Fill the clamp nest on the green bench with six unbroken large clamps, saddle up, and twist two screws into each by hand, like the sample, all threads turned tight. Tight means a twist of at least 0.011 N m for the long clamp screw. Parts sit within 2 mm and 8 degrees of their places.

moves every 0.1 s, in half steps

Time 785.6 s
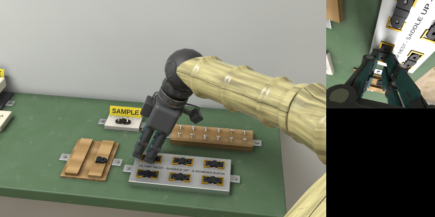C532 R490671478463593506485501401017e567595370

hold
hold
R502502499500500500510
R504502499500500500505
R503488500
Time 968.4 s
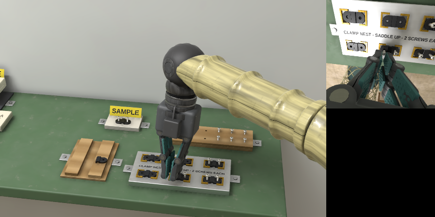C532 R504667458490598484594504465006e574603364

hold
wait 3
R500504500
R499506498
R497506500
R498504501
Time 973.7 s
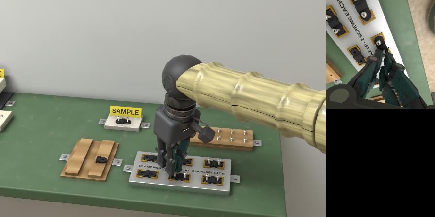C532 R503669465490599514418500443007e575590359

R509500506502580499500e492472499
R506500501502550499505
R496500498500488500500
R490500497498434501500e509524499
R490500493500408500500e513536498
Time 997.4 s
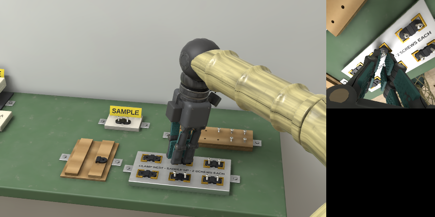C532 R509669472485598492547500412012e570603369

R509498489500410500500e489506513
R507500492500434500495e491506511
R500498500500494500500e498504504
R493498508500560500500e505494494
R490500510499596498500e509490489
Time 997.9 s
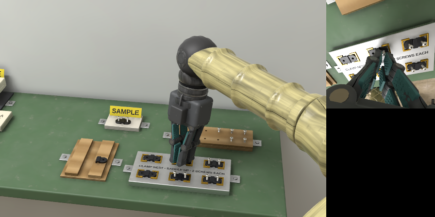C532 R510669472487598488569500427007e569604370

R492500513500604500500e513488483
R493500515500604500500e511484485
R496500515500604500500e509482486
R499500516500600500500e508482487
R503500515500598500500e505478489
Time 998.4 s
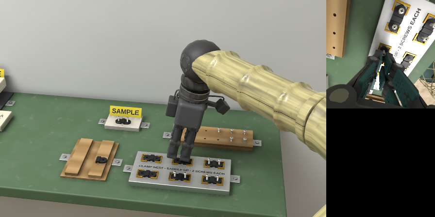C532 R509669475483598503481500402007e572600366

R507500512502598499500e501472492
R508500511502598499500e500468490
R510500510500596500500e495468496
R510500507500590500500e493470498
R511500505500576500500e491474501
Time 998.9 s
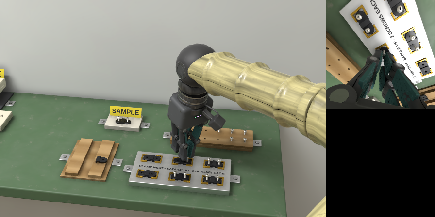C532 R511669479492598515412500453007e571592365

R504500502500540500505
R496500498500476500500
R489500495500426500500e507526502
R489500491500406500500e510538503
R489500488500404500500e506536505
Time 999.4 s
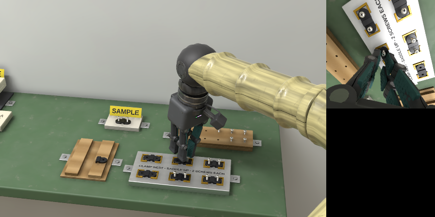C532 R510669478488598513427500432012e572594365

R491498487500402500500e502528506
R491498487500400500500e499528508
R495500486498400501500e493526515
R499500486498398501500e492524516
R501500484500398500500e492520513
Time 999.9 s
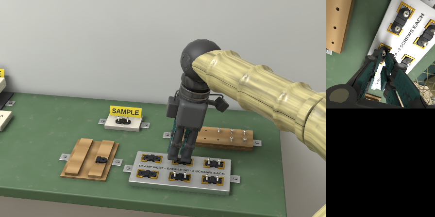C532 R509669474483598498510500401012e571601367

R504500485500398500500e489516515
R508498487500396500500e487512517
R507500490500410500500e489508513
R507500492500430500495e491506511
R500500497500486500500
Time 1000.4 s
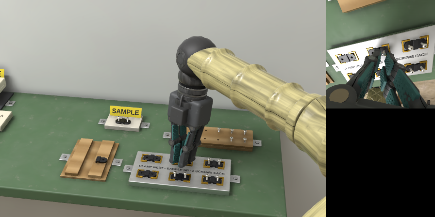C532 R511669471490598486581500441007e569605371

R492500506500554500500
R490500510500594500500e511492487
R492500513500606500500e512492486
R493500515500606500500e513490483
R496500515500602500500e509482486
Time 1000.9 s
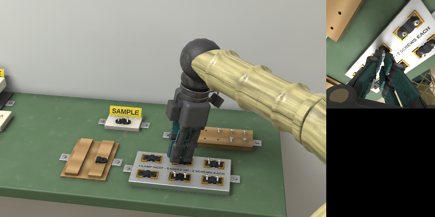C532 R509669474483598496519500402007e571602368

R499500516500600500500e506478488
R503500515500600500500e505476489
R507500512500598500500e501474492
R508500511500596500500e498470494
R510500510500596500500e496470495
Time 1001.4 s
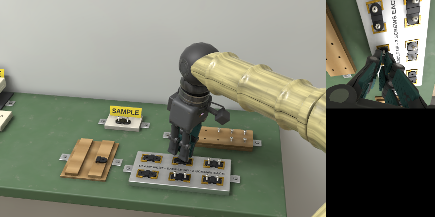C532 R510669478487598511434500425007e572595365

R510500507502592499500e493468498
R509500506499578498500e492472499
R506500501500544500505
R497500500500482500500
R491498494500430500500e507526502
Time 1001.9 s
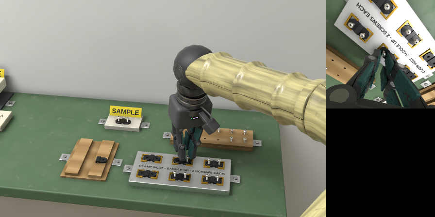C532 R512669479493598516408500461012e571590365

R487498492500408500500e508536504
R489502491500404500500e507534502
R492500489500402500500e502528506
R492498486498400501500e499528508
R494500485500400500500e497530512
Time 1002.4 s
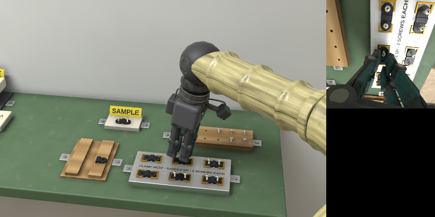C532 R509669476483599505472500404012e572599366

R497500485500400500500e495526511
R501500484500400500500e492518513
R505500486498398501500e487514517
R508498487498396501500e486510518
R506500488500406500500e489508513
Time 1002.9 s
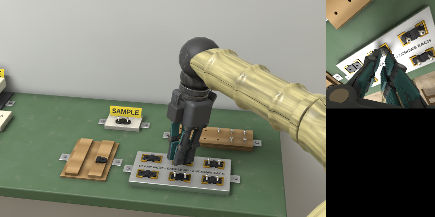C532 R510669472486598489561500421012e569604370

R507500492500426500500e491502509
R505500496500454500500e493500508
R502498499500480500500
hold
hold
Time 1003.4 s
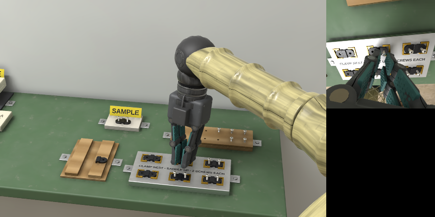C532 R511669471491598485586500449012e568604371

R497500500500508500495
R494500505500544500500e507504492
R491500509500582500500e511496487
R491500511500602500500e512494486
R492500513500606500500e514490482
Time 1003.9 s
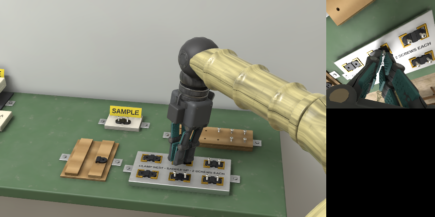C532 R510669472485598491550500414007e570603369

R493502515500604500500e511484485
R499500516500602500500e508480487
R501500514500600500500e506478488
R505500514500598500500e505476489
R507500512500598500500e501472492
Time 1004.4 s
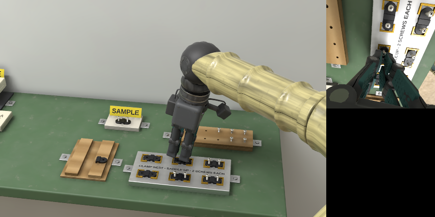C532 R509669476484598507460500408007e572598365

R508500511499598498500e496470495
R510500510499596498500e493468498
R509500506502586499500e493470498
R510500503502572499500e491474501
R503500500500528500505e496490501
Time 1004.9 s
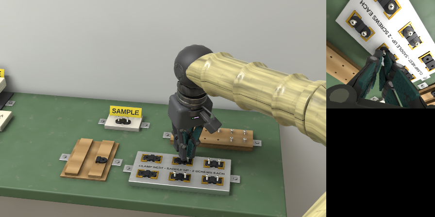C532 R512669479494598517406500466007e570590365

R493500498498464501500
R490500493500420500500e510530500
R489498491500406500500e510538503
R489500488500402500500e507534502
R490500490500402500500e500528507
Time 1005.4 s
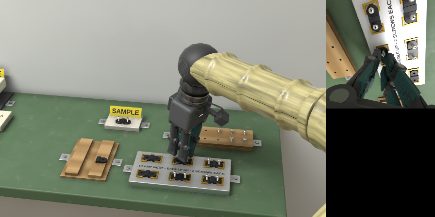C532 R510669477486599510443500418012e572596365

R492498486500400500500e499526508
R497500485498400501500e493526515
R499500486498400501500e492522513
R501500484500398500500e491516514
R504500485500396500500e489514515
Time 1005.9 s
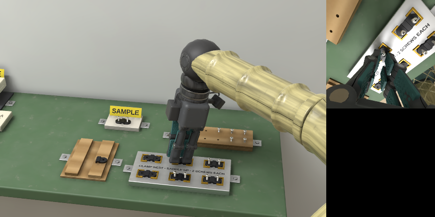C532 R509670473484599494532500405012e571602368

R506498488500398500500e487512517
R507500490500412500500e491512511
R507500492500438500495
R500500500500500500500
R493498508500566500500e505492494
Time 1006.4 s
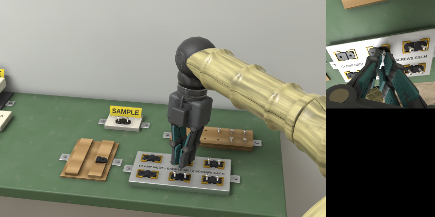C532 R511669471489599486579500438007e569604370

R489500513500598500500e511492487
R492500513500606500500e512492486
R493500515500604500500e511486485
R496500515500602500500e508480487
R501500514500600500500e508480487
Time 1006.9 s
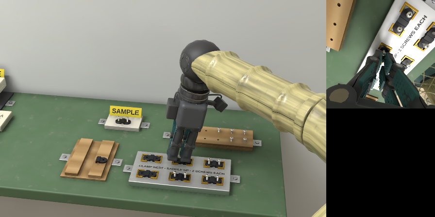C532 R509669475483598500497500400007e571601367

R505500514500598500500e505476489
R507500512502598499500e503472488
R508500511502598499500e498470494
R510500510500596500500e495468496
R510500507500588500500e490468503
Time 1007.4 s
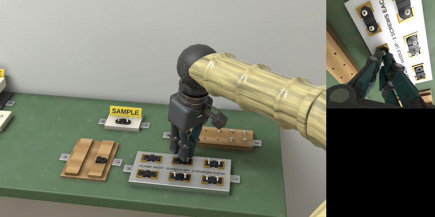C532 R511670478490598514420500440007e571593365

R511500505500574500500e491474501
R504500502500534500505
R495500496500472500500
R488500494500424500500e508530501
R489498491500406500500e510540503
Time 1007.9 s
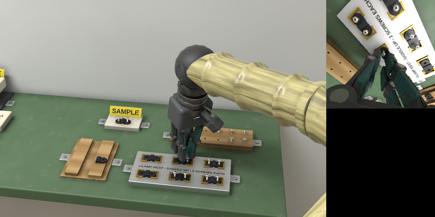C532 R511669478490598515417500444012e571592365

R490500490498406501500e505532504
R492500489500404500500e502528506
R491498487500400500500e499528508
R494500485500400500500e497526510
R498500484500400500500e494520512
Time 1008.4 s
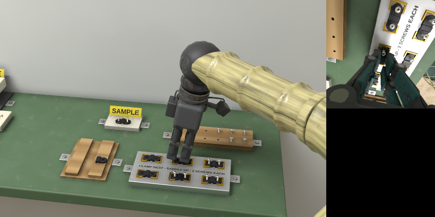C532 R509670475483599501492500400012e572600366

R501500484500400500500e492518513
R505500486498406501500e489514515
R504498492498426501500e489508513
R502500493500448500500e493508510
R500500497500474500500
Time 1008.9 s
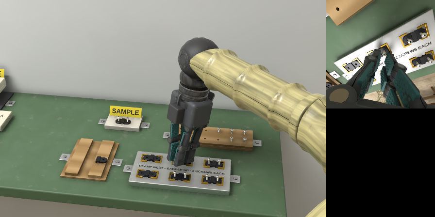C532 R510669472486598489561500421012e570604369

R502500499500492500500
hold
hold
R497498502500524500500
R495500506500546500500
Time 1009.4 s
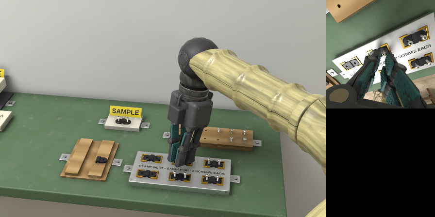C532 R510669472486598490559500419012e570604369

R496500505500546500500e505496494
R496500505500532500488
R497500502500516500500
R498498501500506500500
hold
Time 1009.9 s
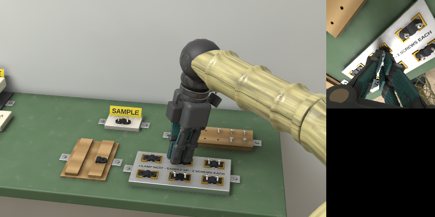C532 R509670473484598493537500407006e570603368

R498500501500506500500
R496500505500536500500e504496495
R497500510500570500500
R498500511502586499500e509488489
R499500513500586497500e506482488
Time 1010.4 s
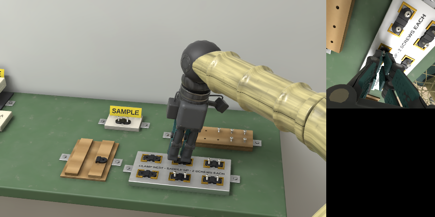C532 R509670475483598501495500400006e572600366

R501500512500578500500e502482493
R503500510500566500500e502486493
R503500508500552500500
R504500505500540500500
R501500502500522500500
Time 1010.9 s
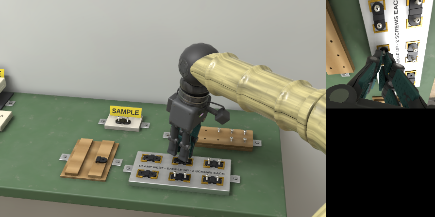C532 R510670477486598510442500418006e572596365

R500500500500508500500
hold
hold
R500500500500500500510
R500500500500500500506
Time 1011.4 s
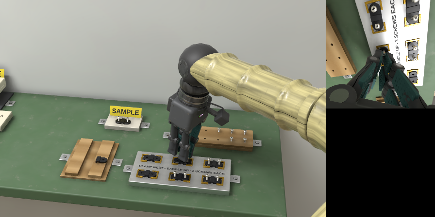C532 R510670477486598510440500420007e572596365

hold
hold
R500492500
R500478500500496500500
R505470511500486500500
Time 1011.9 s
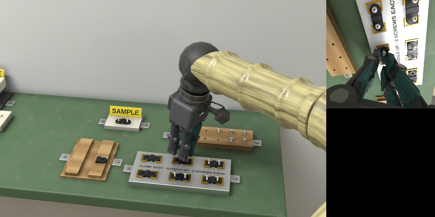C532 R510668477486598510440500420013e572595365

R518474529500472500500e487508517
R533486548500458500500e480522530
R545494566500446500500e467530544
R550498572500438500500e456534555
R553500573500434500500e446534559
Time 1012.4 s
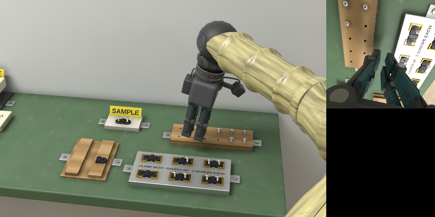C532 R519664491482598503478499402013e565600374

R551504567502438499500e442526557
R544504557502442499500e440522554
R532510541502452499500e450522544
R519518526502468499500e467520526
R510520510502482499500
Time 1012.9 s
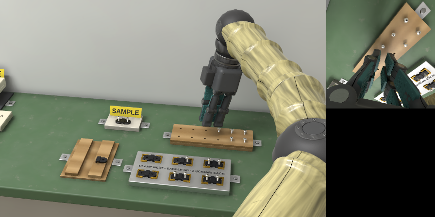C532 R529666504482598495525500403013e551607386

R504512502
hold
R500498500500500497500
R498500501
hold
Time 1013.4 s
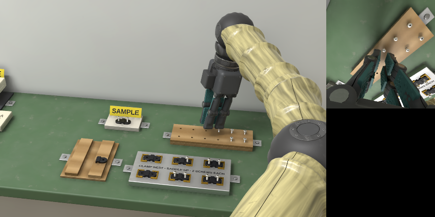C532 R530668504483598495528500404013e550608387

hold
R499508498
R499514498
R502518499
R502512499
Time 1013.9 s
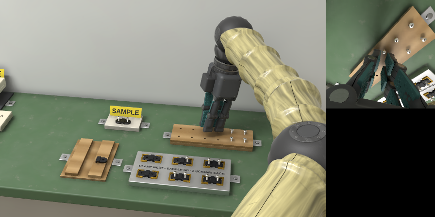C532 R530670504484598495528500404013e550609387

R500506500
hold
hold
R499500498500500500494
hold
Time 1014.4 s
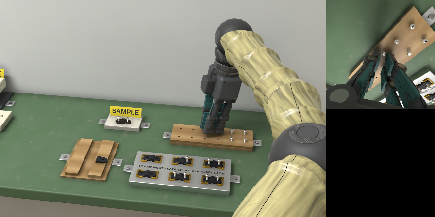C532 R530671504483598495528500404009e551609387

hold
hold
hold
R498498501500500500497
hold
R500500500
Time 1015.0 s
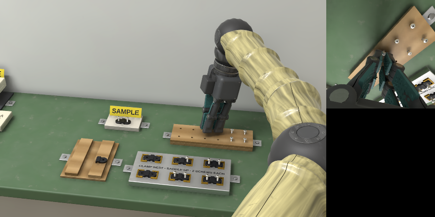C532 R530671504483598495528500404006e550609387

hold
hold
hold
R497484500
R496468495500496500500
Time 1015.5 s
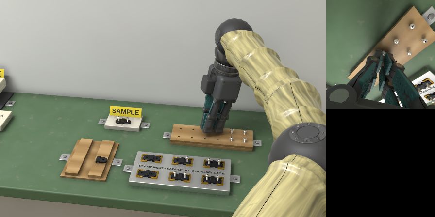C532 R530670504483598495528500404006e551608387

R485460479500482500500
R468464459500466500500e527482476
R449478433500450500500e541484465
R437490417498440501500e545488460
R431496409498436501500e542490462
